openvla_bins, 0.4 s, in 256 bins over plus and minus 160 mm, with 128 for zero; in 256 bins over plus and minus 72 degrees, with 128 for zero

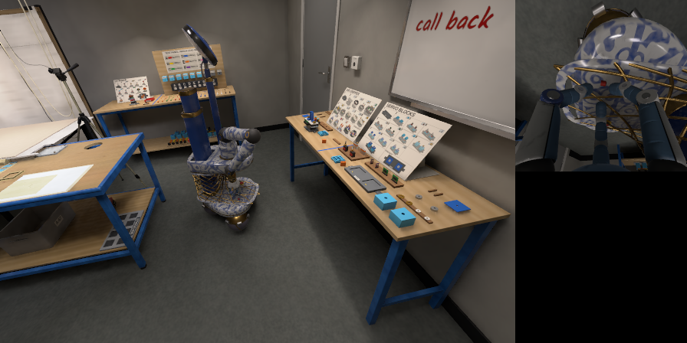R -164 173 1706, 12 73 67, -82 -31 49, 28, tips 0 -22 146, 19 11 147, -19 11 146. Base. Camera 1392, -9 -84 -53

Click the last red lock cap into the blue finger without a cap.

126 130 150 129 131 130 50 128 128 128 128 128 128 128 128 128 128 128 128
